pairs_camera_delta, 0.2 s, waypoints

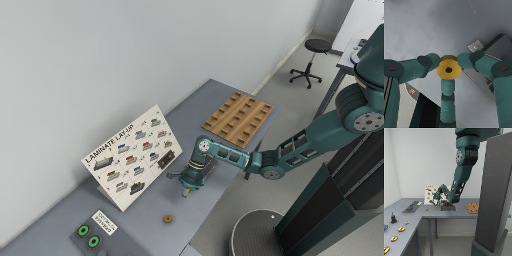R -17 264 933, -16 68 72, 35 -64 68, 25, tips 0 -20 152, 18 11 152, -19 11 152. Base. Camera 934, -1 -69 -72

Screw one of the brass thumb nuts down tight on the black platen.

position x=+19 y=-55 z=+13 rotation rx=-0.6 ry=+3.7 rz=-2.9 grip=-14 thumb thumb_x=+0 thumb_y=+12 thumb_z=-6 index index_x=-15 index_y=-9 index_z=-8 middle middle_x=+16 middle_y=-9 middle_z=-8
